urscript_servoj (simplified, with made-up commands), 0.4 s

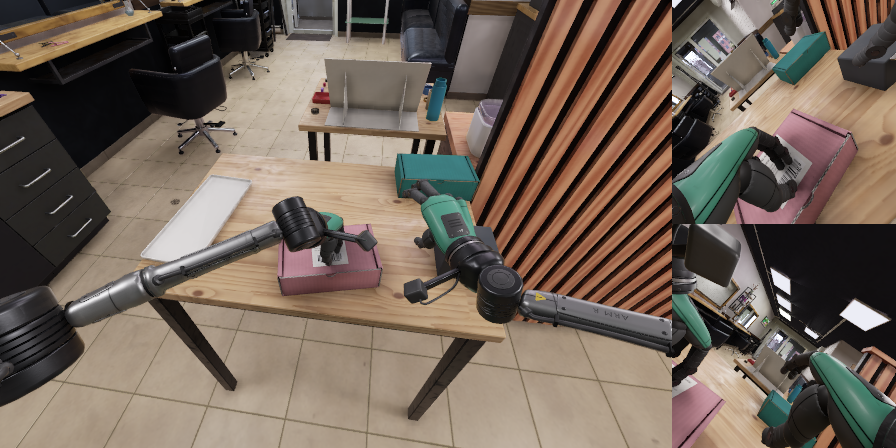R joints 47 65 -79 123 -38 -49 102, 510 -155 181, 72 13 -69, 66 17 73, 78, tips 15 0 124, 24 93 126, 6 93 125, -10 40 66, -21 39 59. L joints 50 29 -69 100 25 -68 52, 498 10 83, 2 -1 -100, -96 28 -3, 20, tips 15 -29 124, 23 -64 125, 6 -64 125, -9 -40 65, -21 -39 59. Torso joints 339. Base. Head 0 43. Camera 100 0 578, 70 0 -71, 0 -100 0
right: servoj([0.8224, 1.1339, -1.3869, 2.1510, -0.6588, -0.8508, 1.7820])
right: rq_move(48)
right: set_thumb([0.015, 0.000, 0.124])
right: set_index([0.024, 0.093, 0.126])
right: set_middle([0.006, 0.093, 0.125])
right: set_ring([-0.010, 0.040, 0.066])
right: set_little([-0.021, 0.039, 0.059])
left: servoj([0.8805, 0.5071, -1.2046, 1.7520, 0.4442, -1.1858, 0.9004])
left: rq_move(201)
left: set_thumb([0.015, -0.029, 0.124])
left: set_index([0.023, -0.064, 0.125])
left: set_middle([0.006, -0.064, 0.125])
left: set_ring([-0.009, -0.040, 0.065])
left: set_little([-0.021, -0.039, 0.059])
set_torso([0.339])
set_base([0.000, 0.000, 0.0000])
set_head([-0.0019, 0.7507])

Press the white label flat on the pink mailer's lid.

right: servoj([0.8224, 1.1341, -1.3872, 2.1527, -0.6586, -0.8524, 1.7808])
right: rq_move(50)
left: servoj([0.9015, 0.5509, -1.1644, 1.8271, 0.5001, -1.2413, 0.8850])
left: rq_move(135)
left: set_thumb([0.015, -0.016, 0.125])
left: set_index([0.024, -0.078, 0.126])
left: set_middle([0.006, -0.079, 0.126])
left: set_ring([-0.010, -0.040, 0.066])
left: set_little([-0.021, -0.039, 0.058])
